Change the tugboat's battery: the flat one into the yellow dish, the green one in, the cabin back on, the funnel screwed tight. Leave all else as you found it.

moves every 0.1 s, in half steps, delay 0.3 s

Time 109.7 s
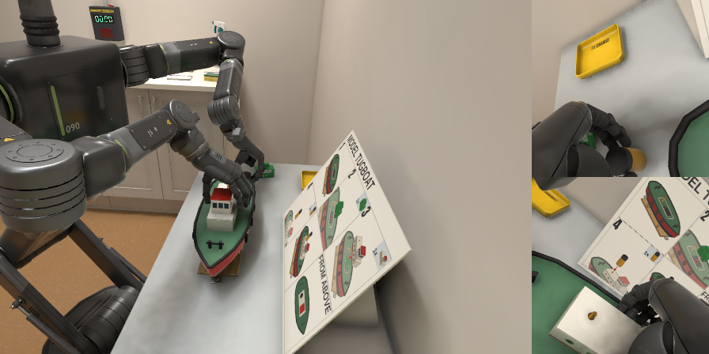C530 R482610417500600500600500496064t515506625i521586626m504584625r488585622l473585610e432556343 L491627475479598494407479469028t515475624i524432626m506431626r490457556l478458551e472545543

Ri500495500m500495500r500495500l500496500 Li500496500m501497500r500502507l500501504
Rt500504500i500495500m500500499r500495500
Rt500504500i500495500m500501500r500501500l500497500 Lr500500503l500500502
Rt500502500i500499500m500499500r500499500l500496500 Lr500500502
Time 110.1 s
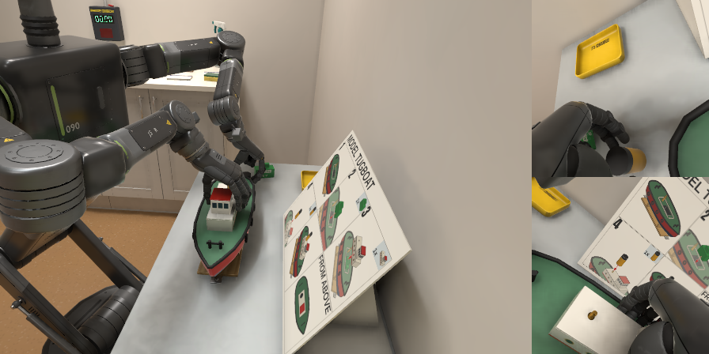C530 R482610417500600500600500495055t515510625i521580626m504580626r488580622l473581610e432556342 L491627475479598494407479469040t515480624i524425626m506426626r490459560l478460555e472545543

Rt500509499i500495499m500496500r500498500 Lr500500502
Rt501516498i500491499m500494499 Lr500500502l501500502
R496496498t501519498i500490499m500494499r500497499l500500499 Lr500500502
R496490498t501520497i500488498m500493498r500496499 L498496499
R498474499l500499500 L498492499
R497458501m500492499l500498501 L496488498l500501501
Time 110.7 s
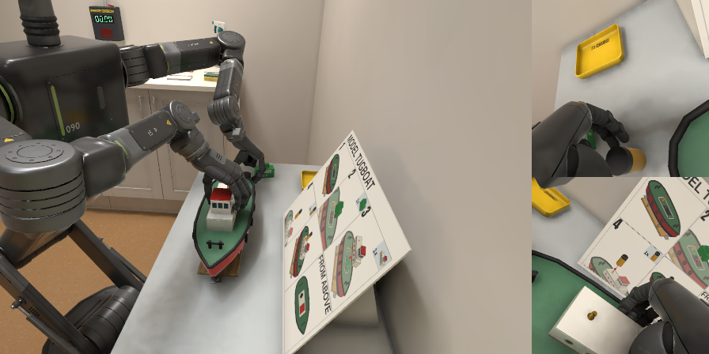C530 R482610417500600500600500496052t515512624i521579625m504579625r488579622l473577609e432556342 L491627475479598494407479469040t515481624i524425626m507426626r490459565l478460558e472545543

R497442501m500493499 L496474498
R497434497 L496456498
R496430483t500520497l500501500e491454490 L498430490501502498500
R494434463e478458474 L495414476501504498500
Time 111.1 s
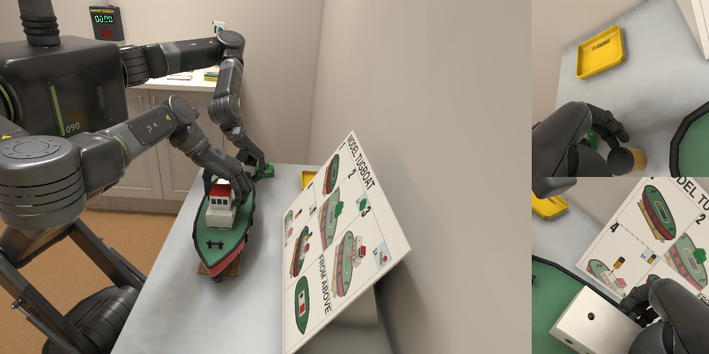C530 R481605417500600500600500496051t516512625i521578625m504578625r487578621l473577609e432553342 L490626475479598494407479469040t515481624i524425626m507426626r490459566l478461559e472544544

R489456426e453476446 L490414446500508494500e518452462
R486484392e428500423 L486424414501514492500
R484500372e409510412 L482430391502518490500
R483506369e403510421 L481438384502520490500
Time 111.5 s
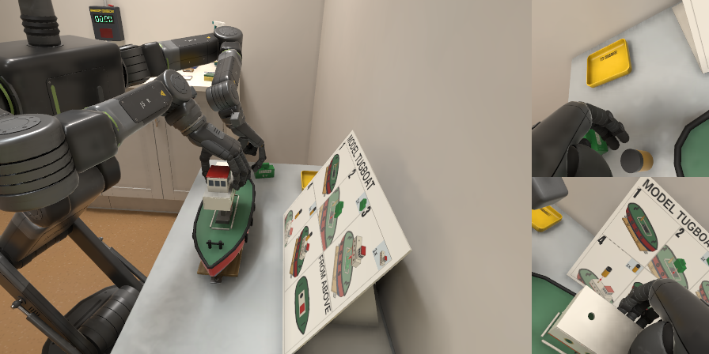C530 R481592413500600500600500496051t516512624i521578625m504578625r487578621l473577610e428546337 L490612472481598494407480470040t515481624i524425626m507426626r490460566l478461560e472538542

R482506371e399510430 L481448384500520489500
R482504378e399510441 L481458384498520488500
R482504376e396510448 L479470379498520488500
R482504376e398508458 L479480374500522489500
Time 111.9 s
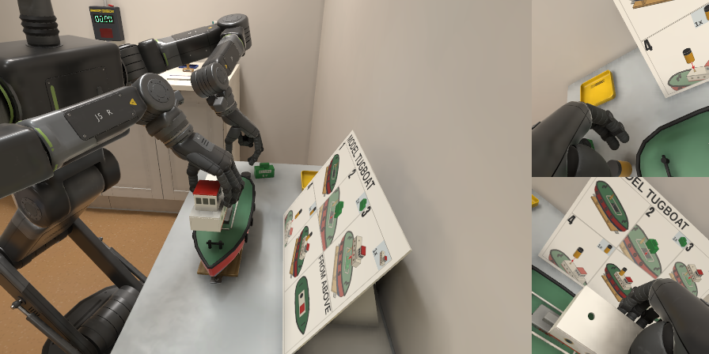C530 R478592388500600500600500495051t516512624i521578625m504578625r487578621l473577610e408548320 L487599451487599497402487482040t515481624i524425626m507426626r490460566l478461560e481527521

R484504381e409506469 L480490377501522487500
R485504394e426504480 L481500384501520487500
R489502422 L484524418501514492500
R492498451498502499500 L492546456500508496500
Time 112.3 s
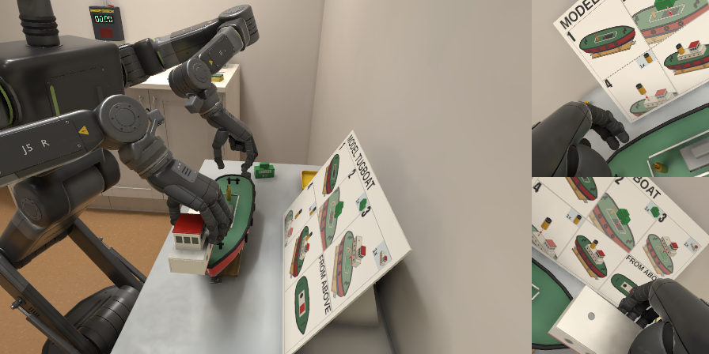C530 R475594363500600500600500496051t516512624i521578625m504578625r487578621l473577610e388549312 L484594426494600499400494496040t515481624i524425626m507426626r490460566l478461560e484523496

R498498480 L498556488
Rt499520497 L502542501
L500522504
hold
